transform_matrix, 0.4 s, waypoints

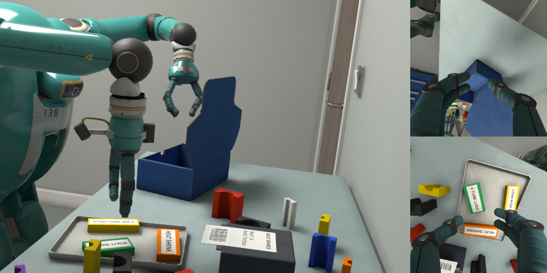R 527 -435 97, 0 1 -100, -50 87 1, 56, tips 0 -37 145, 12 36 146, -12 36 147. L 437 177 157, 20 -39 -90, 90 44 1, 30, tips 0 24 146, 12 -23 146, -12 -23 146. Base. Camera 851 -1198 393, -24 95 -21, 96 26 9
right matrix: -0.867 -0.498 0.004 0.527 -0.498 0.867 0.008 -0.435 -0.007 0.005 -1.000 0.097; gripper: 0.056; thumb: 0.000 -0.037 0.145; index: 0.012 0.036 0.146; middle: -0.012 0.036 0.147
left matrix: -0.393 0.897 0.201 0.437 0.807 0.441 -0.392 0.177 -0.440 0.008 -0.898 0.157; gripper: 0.030; thumb: 0.000 0.024 0.146; index: 0.012 -0.023 0.146; middle: -0.012 -0.023 0.146
base: 0.000 0.000 0.000

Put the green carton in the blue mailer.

right matrix: -0.766 -0.643 0.002 0.527 -0.643 0.766 0.009 -0.442 -0.007 0.006 -1.000 0.042; index: 0.012 0.035 0.146; middle: -0.012 0.035 0.147
left matrix: -0.393 0.897 0.200 0.437 0.807 0.441 -0.392 0.177 -0.440 0.007 -0.898 0.156; gripper: 0.029; thumb: 0.000 0.024 0.145; middle: -0.012 -0.022 0.146
